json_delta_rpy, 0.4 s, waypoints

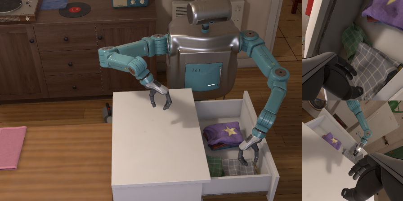R 510 -260 338, 17 -4 -98, 27 96 0, 35, tips 15 22 124, 21 72 126, 4 72 125. L 687 151 126, 36 23 -91, -6 97 22, 30, tips 15 -25 125, 21 -70 125, 4 -69 125. Base. Camera 1958 -341 1600, -76 2 -65, 4 100 -2

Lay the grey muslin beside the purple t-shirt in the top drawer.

{"right": {"position": {"x": 0.0, "y": 0.1, "z": 0.1}, "grip": 0.36, "thumb": {"thumb_x": -0.2, "thumb_y": 0.2, "thumb_z": 0.5}, "index": {"index_x": -0.1, "index_y": 0.0, "index_z": -0.5}, "middle": {"middle_x": 0.0, "middle_y": 0.1, "middle_z": 0.0}}, "left": {"position": {"x": -2.2, "y": -6.0, "z": 35.4}, "rotation": {"roll": -2.9, "pitch": 0.4, "yaw": 0.0}, "thumb": {"thumb_x": 0.0, "thumb_y": -0.1, "thumb_z": 0.0}, "index": {"index_x": 0.0, "index_y": -0.1, "index_z": 0.0}, "middle": {"middle_x": 0.0, "middle_y": -0.1, "middle_z": 0.0}}, "base": {"forward": 0.0, "left": 0.1, "turn_left": 0.0}}
